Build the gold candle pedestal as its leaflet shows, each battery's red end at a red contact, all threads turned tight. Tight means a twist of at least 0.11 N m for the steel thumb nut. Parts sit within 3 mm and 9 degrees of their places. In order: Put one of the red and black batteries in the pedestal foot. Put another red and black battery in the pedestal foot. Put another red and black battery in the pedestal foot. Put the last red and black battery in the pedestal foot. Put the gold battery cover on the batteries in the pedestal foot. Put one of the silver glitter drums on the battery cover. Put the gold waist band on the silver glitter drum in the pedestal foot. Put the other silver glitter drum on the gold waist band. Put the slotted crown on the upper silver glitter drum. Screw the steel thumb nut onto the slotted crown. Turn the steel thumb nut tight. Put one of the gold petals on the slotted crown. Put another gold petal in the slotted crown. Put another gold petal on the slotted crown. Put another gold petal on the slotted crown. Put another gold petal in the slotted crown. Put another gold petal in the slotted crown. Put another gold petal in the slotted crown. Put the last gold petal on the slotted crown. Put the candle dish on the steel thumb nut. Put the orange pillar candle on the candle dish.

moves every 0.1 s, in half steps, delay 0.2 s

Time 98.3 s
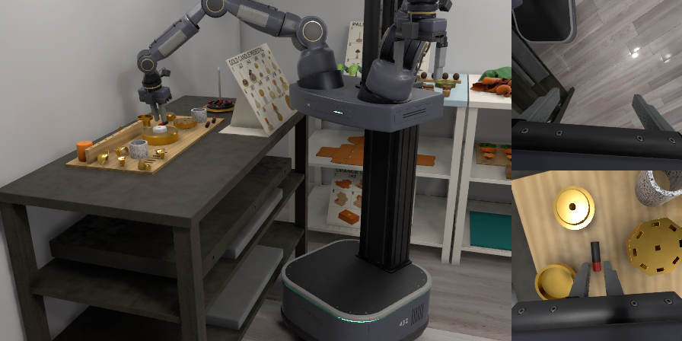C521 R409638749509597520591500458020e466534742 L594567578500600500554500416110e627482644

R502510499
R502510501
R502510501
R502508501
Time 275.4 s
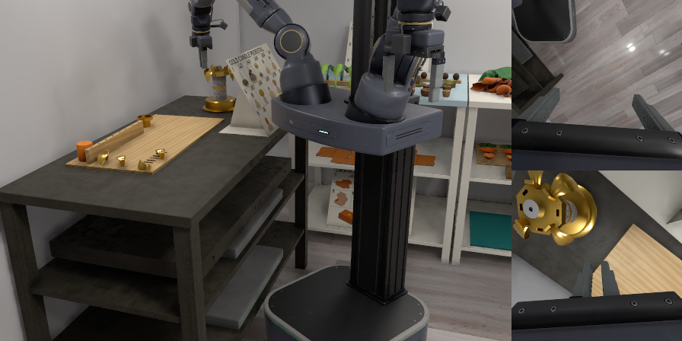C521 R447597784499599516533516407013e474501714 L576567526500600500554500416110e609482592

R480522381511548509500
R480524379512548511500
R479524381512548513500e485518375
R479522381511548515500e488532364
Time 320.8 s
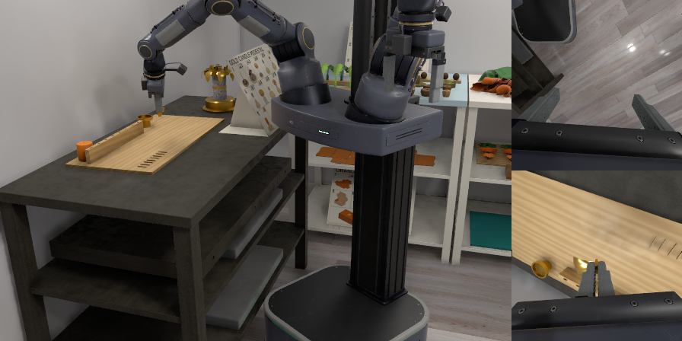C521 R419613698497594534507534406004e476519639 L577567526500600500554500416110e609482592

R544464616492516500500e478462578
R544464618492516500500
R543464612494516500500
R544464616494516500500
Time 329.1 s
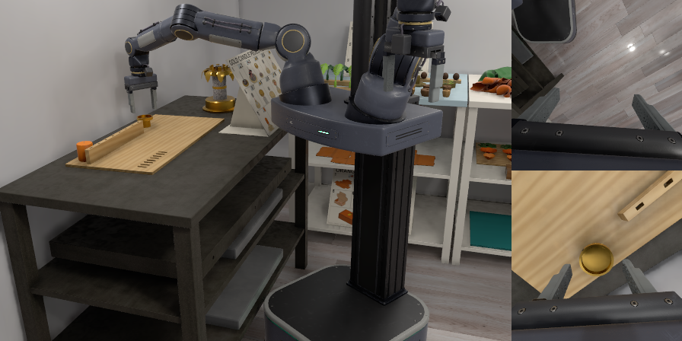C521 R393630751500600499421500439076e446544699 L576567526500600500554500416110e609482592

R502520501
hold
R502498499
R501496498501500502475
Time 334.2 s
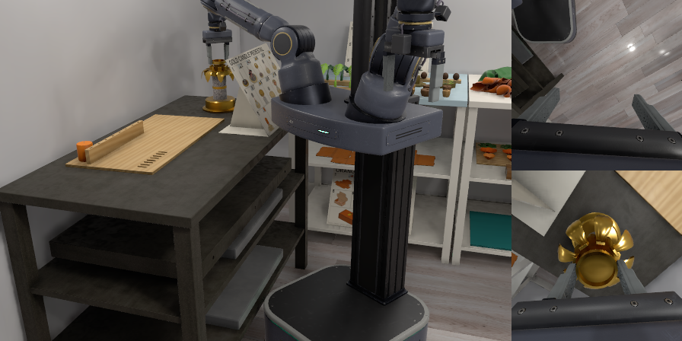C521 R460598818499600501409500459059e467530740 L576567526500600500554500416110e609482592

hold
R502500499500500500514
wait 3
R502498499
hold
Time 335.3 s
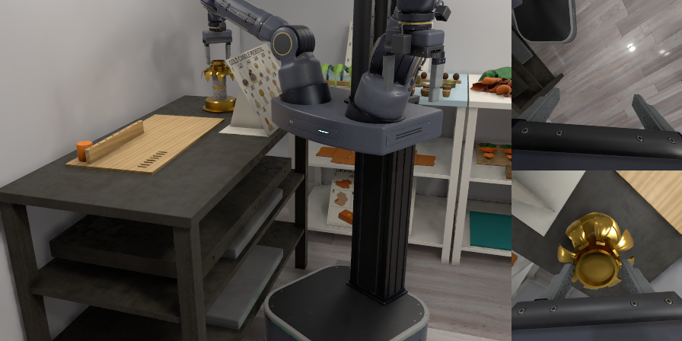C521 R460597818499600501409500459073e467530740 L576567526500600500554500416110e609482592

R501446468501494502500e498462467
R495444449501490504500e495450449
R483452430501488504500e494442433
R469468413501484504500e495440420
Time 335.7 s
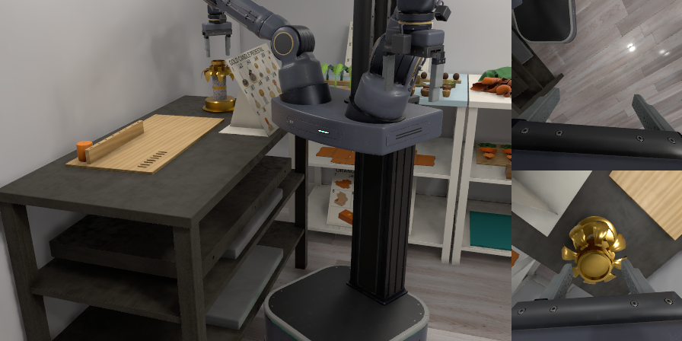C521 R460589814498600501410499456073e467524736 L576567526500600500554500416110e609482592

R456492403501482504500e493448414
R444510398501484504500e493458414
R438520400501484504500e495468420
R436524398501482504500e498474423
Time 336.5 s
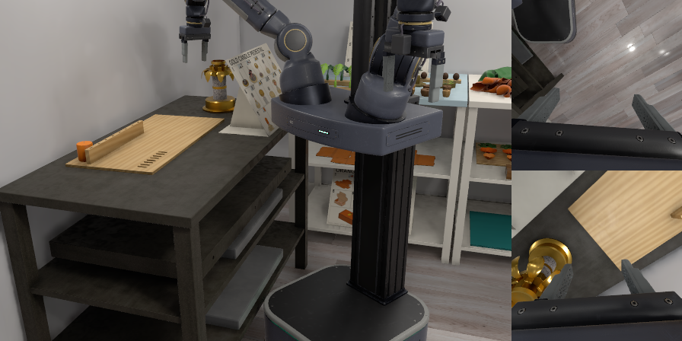C521 R438589774491600503423495436073e466506704 L576567526500600500554500416110e609482592

R434526399501482504500e500498437
R433526397502482506500e500502437
R436524398504484505500
R436524398504484505500
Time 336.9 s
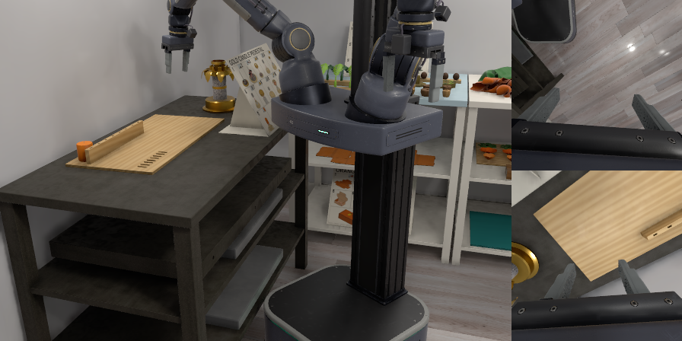C521 R424595753488599503432494427064e466505690 L576567526500600500554500416110e609482592

R434524401504484505500
R434524401502484506500e494522445
R434524399504482505500
R436524398504482505500
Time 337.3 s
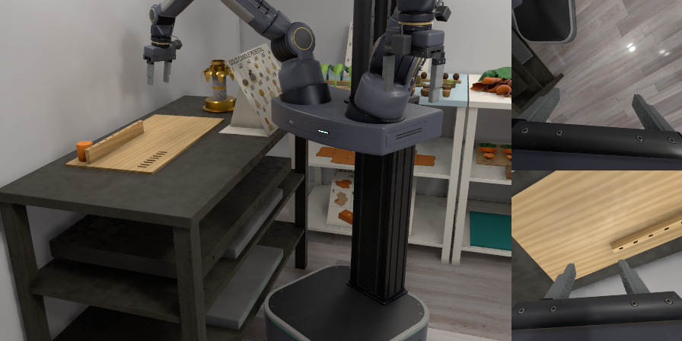C521 R408601729483598504442494419064e465508674 L576567526500600500554500416110e609482592

R433524397504482505500
R434524399504484505500e491538450
R434524399504484505500e489546449
R434524399504482505500e488548453
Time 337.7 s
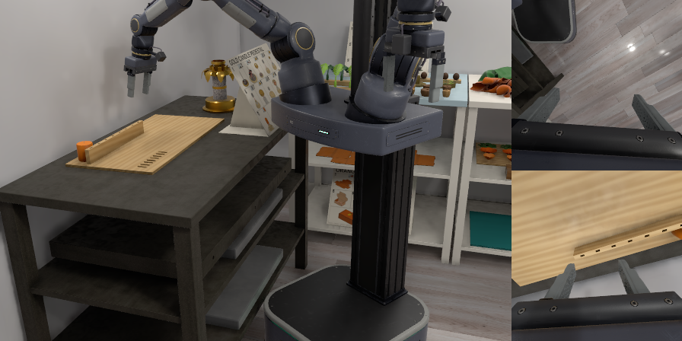C521 R394606707480598505453495412064e464514664 L576567526500600500554500416110e609482592

R434524401504482505500
R434524399504484505500
R434526401506484505500
R434528401506484506500
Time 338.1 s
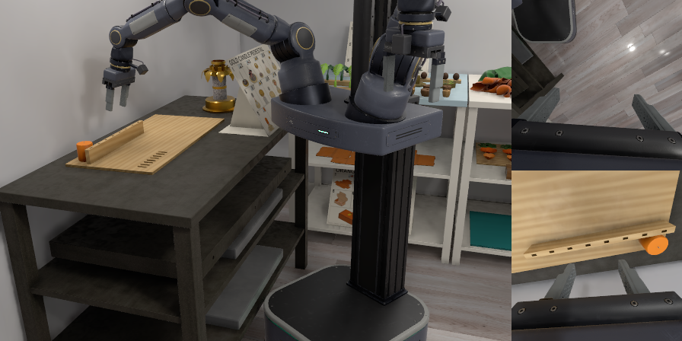C521 R382611689477597505463496407064e462522657 L576567526500600500554500416110e609482592

R442530411504484507500e483568478
R449530421504486505500
R461526441503490503500
R473520460501492504500
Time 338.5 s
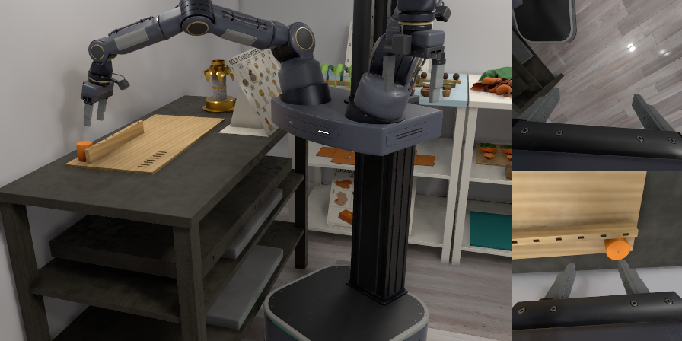C521 R369617669473596506474499404064e458535651 L576567526500600500554500416110e609482592

R487512479
R496504493
hold
R502498501500500500500
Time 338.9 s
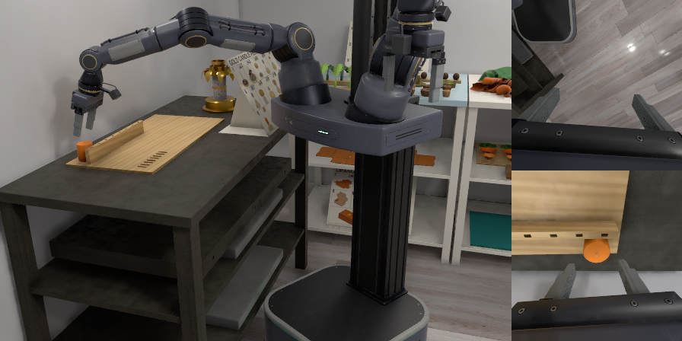C521 R364621661471596506478500402064e456543651 L576567526500600500554500416110e609482592

hold
R501506502
R501518502
R501536502
R502552501
R501554502
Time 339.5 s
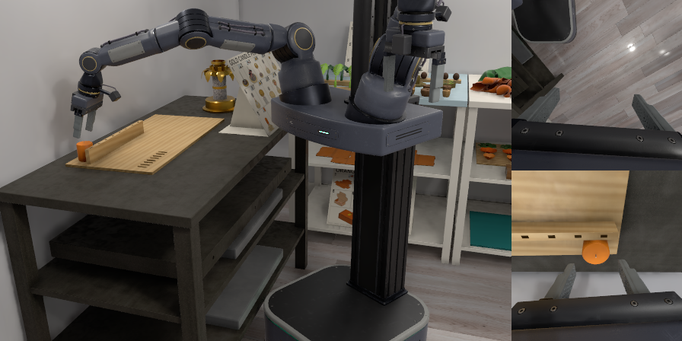C521 R364624661471596506478500402064e455546651 L576567526500600500554500416110e609482592

R501544502
R500528500
R502512501
hold
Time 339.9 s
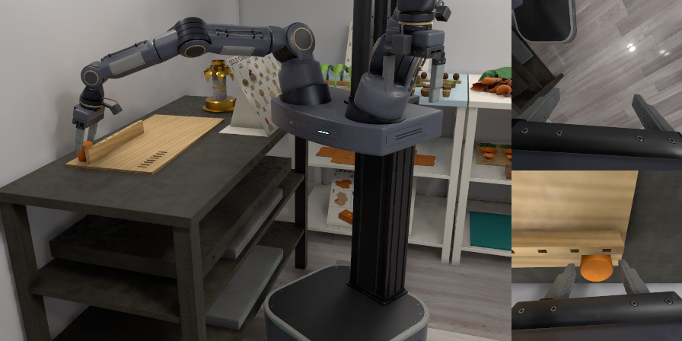C521 R363633661471596506478500402064e454551652 L576567526500600500554500416110e609482592

R502498501
R502498501500500500477
hold
hold
hold
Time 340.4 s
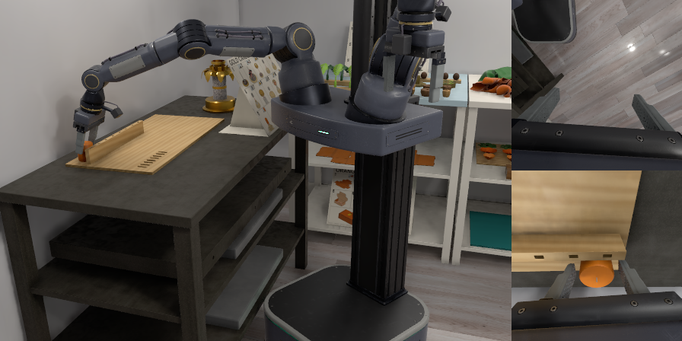C521 R364635661471596506478500402064e454552652 L576567526500600500554500416110e609482592

hold
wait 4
R501498502500500500504
hold
R501500504
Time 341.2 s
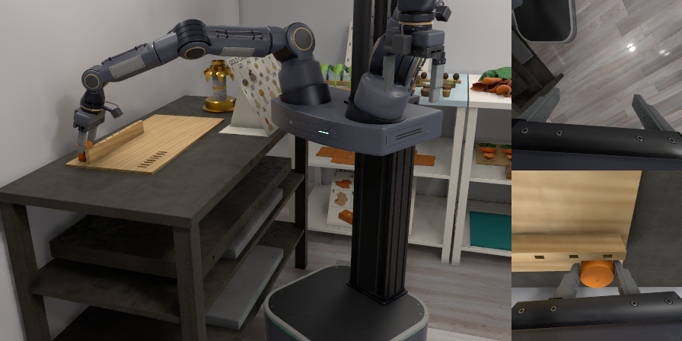C521 R364635661471596506478500402048e454552652 L576567526500600500554500416110e609482592

hold
hold
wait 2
R502490501
R502480506
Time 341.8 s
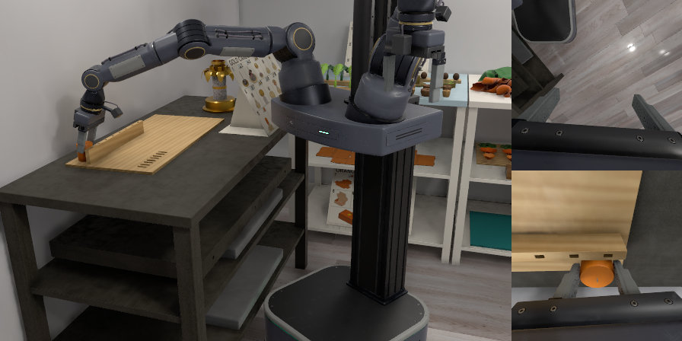C521 R363635661471596506478500402048e454552652 L576567526500600500554500416110e609482592

R501468516
R502464535e500478506
R502460562500502500500e498474515
R505464584500504500500
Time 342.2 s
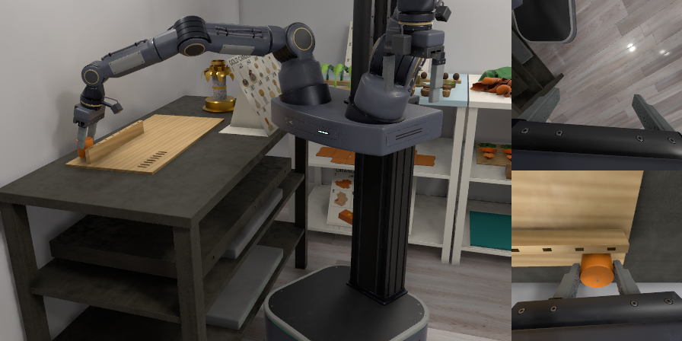C521 R363631664471596506478500402048e454549652 L576567526500600500554500416110e609482592

R508468608500506500500
R513472617
R525472622500504500500
R536470612500504500500
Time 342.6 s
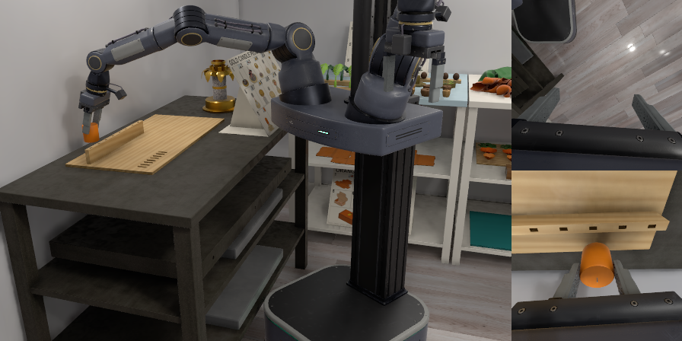C521 R365624686472596507475500403048e452541660 L576567526500600500554500416110e609482592

R552464610500506500500e508446533
R564460602e514440531
R572458599500504500500e518438532
R576456600500504500500e520438538
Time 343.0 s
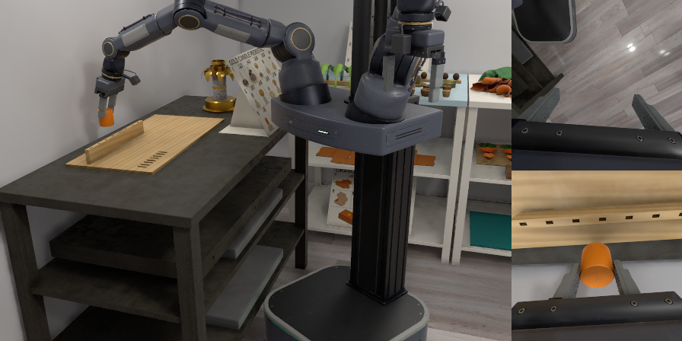C521 R373618705472596507473499404048e453532667 L576567526500600500554500416110e609482592

R574458601500506500500
R574458601
R574460601501504498500
R574460599502504499500e523458547
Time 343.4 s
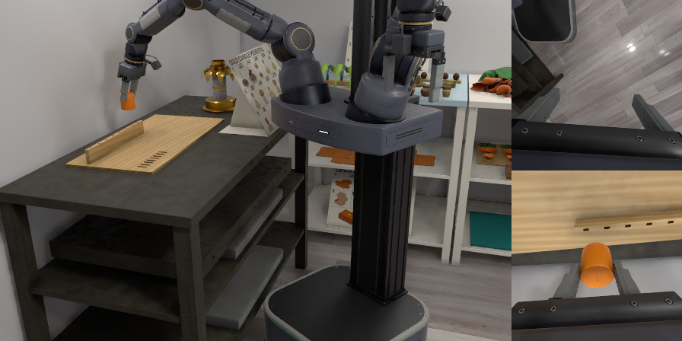C521 R388610726472596508470499405048e457519674 L576567526500600500554500416110e609482592

R576458600500506500500e523462549
R576458598500506500500e523466554
R577458602e523470556
R574458601500504500500e523476556
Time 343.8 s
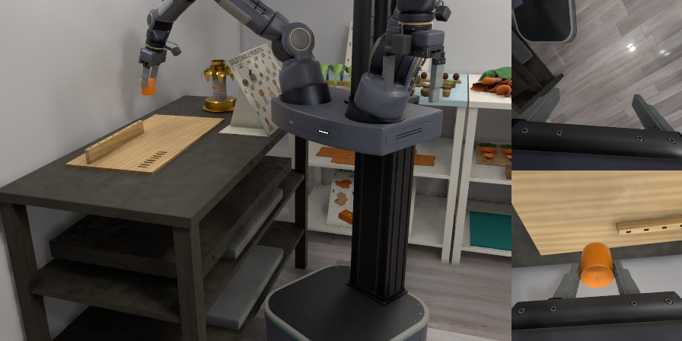C521 R403601746472596509467499406048e462510685 L576567526500600500554500416110e609482592

R573458597500506500500e521480556
R573458597e521484554
R574458599500504500500e519490557
R574458601500504500500e518496559
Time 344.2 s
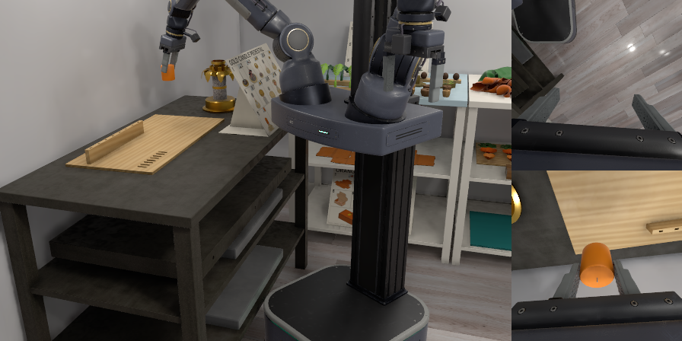C521 R418593767473596510464500407048e467504697 L576567526500600500554500416110e609482592

R574458601500506500500e516500560
R574458599e512506559
R576458600500504500500
R575462596500504500500
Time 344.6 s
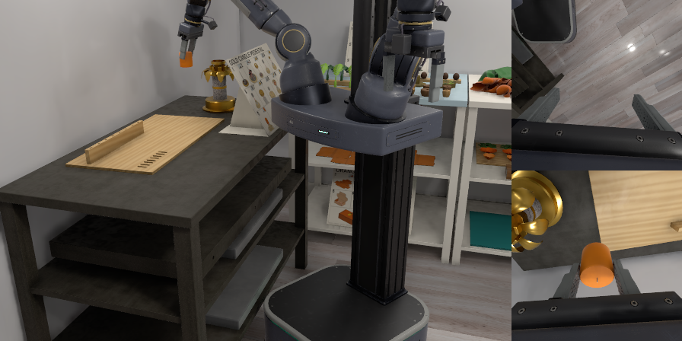C521 R435584791473596511461499408048e471503713 L576567526500600500554500416110e609482592

R574476592502506499500
R571492583502506501500
R568510571e505534559
R559524555500504500500
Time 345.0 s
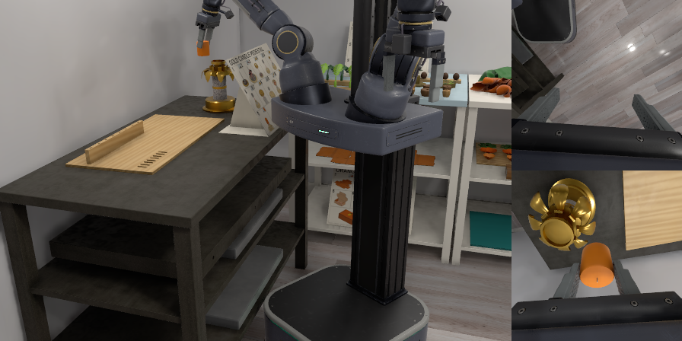C521 R448579808474596512458500409048e473506723 L576567526500600500554500416110e609482592

R542530535
R529524520
R515512508
hold
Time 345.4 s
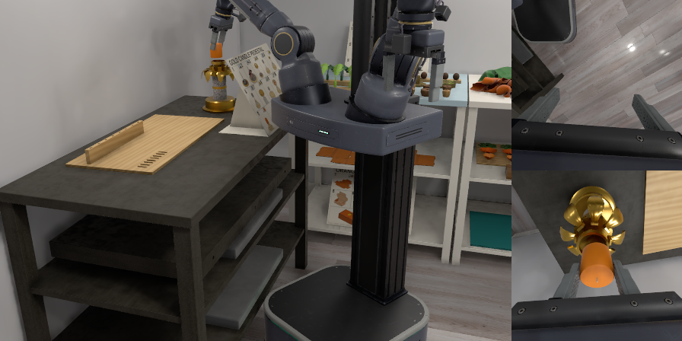C521 R459584818474596512456500410048e474512733 L576567526500600500554500416110e609482592

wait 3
R503498497
hold
R501496498
hold
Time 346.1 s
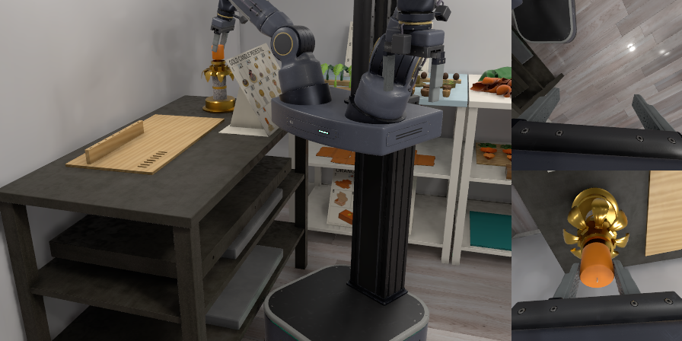C521 R460585819474596513456500410048e474513734 L576567526500600500554500416110e609482592

hold
hold
R502500499
R501504498
R499508498
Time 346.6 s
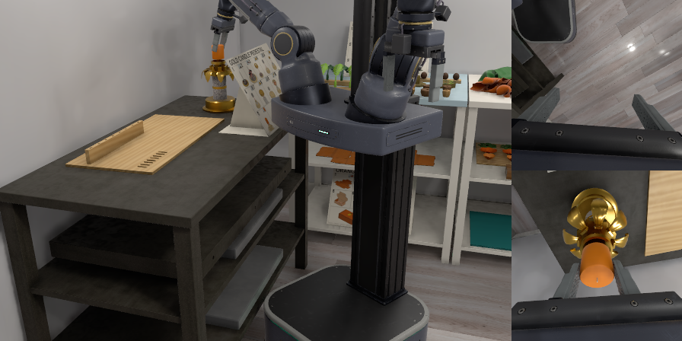C521 R460585818474596513456500410048e474513734 L576567526500600500554500416110e609482592

R499510498
R500512500
R502514499
R502514499
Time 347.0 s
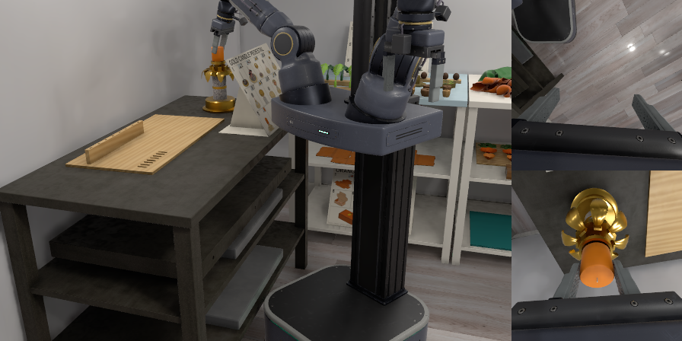C521 R459587818474596513456500410048e474513734 L576567526500600500554500416110e609482592

R502510499
hold
hold
R502502499500500500515
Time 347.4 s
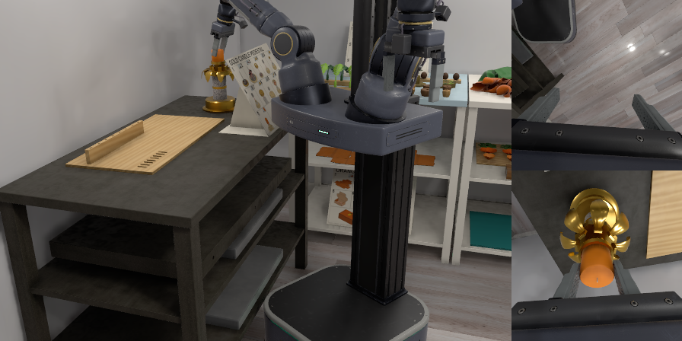C521 R459589818474596513456500410048e473514735 L576567526500600500554500416110e609482592

hold
hold
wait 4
R502500499
hold
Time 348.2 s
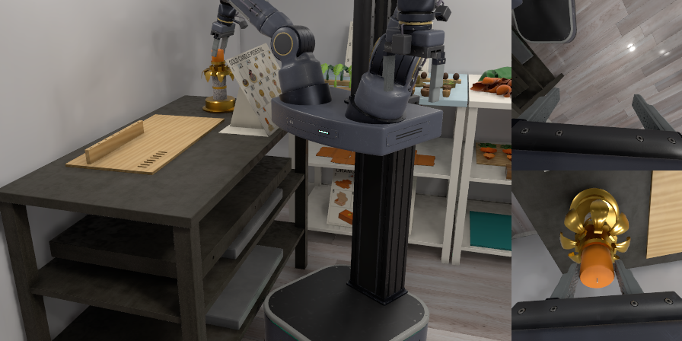C521 R459590818474596513456500410060e474514735 L576567526500600500554500416110e609482592

hold
R502492499
R502484499
R502470499
R501456498
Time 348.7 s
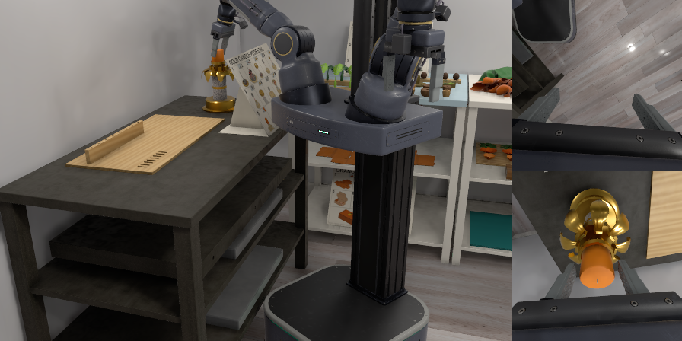C521 R460589818474596513456500410063e474514735 L576567526500600500554500416110e609482592

R508442493
R519436482
R538436466e522452464
R557440445e530438449
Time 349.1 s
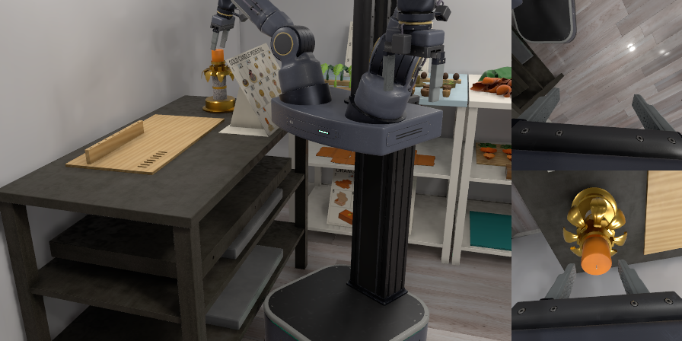C521 R460581818474596513456500410063e476511733 L576567526500600500554500416110e609482592

R568448435
R568458435
R558472445
R544480459
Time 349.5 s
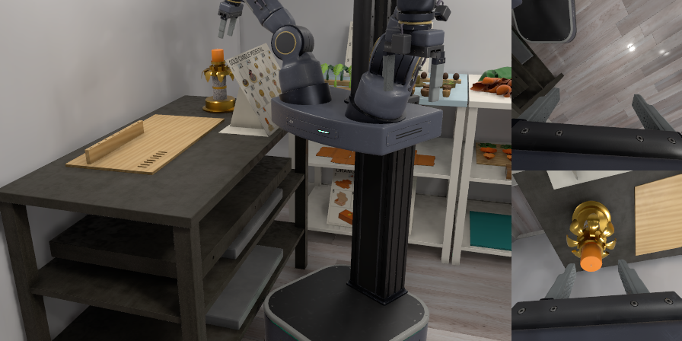C521 R472568807473596513456500410063e486495721 L576567526500600500554500416110e609482592

R525490478
R510496491
hold
hold
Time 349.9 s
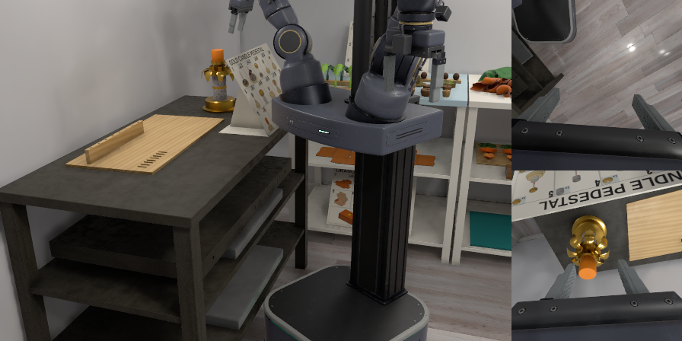C521 R479564799473596513456500410063e493489716 L577567526500600500554500416110e609482592

hold
hold
hold
hold
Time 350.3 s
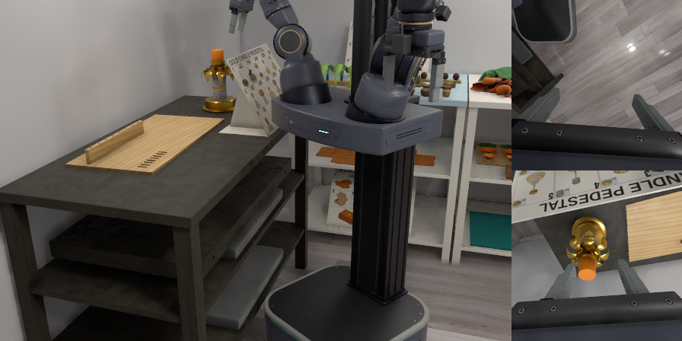C521 R479564799474596513456500410063e494489716 L577567526500600500554500416110e609482592

hold
hold
hold
hold
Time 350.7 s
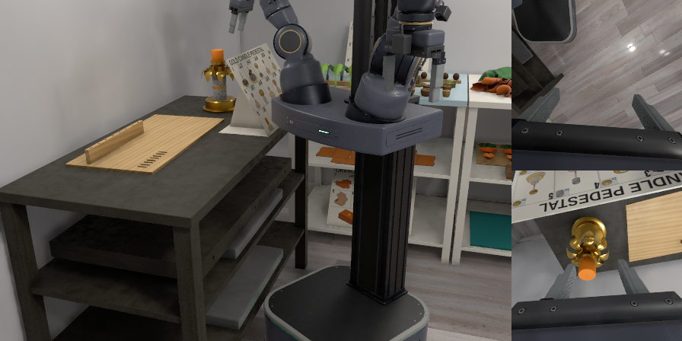C521 R479564799474596513456500410063e494489716 L577567526500600500554500416110e609482592

hold
hold
hold
hold
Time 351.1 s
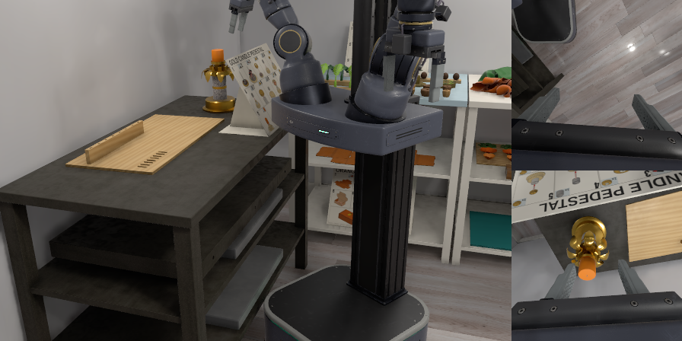C521 R479564799474596513456500410063e494489716 L577567526500600500554500416110e609482592

done
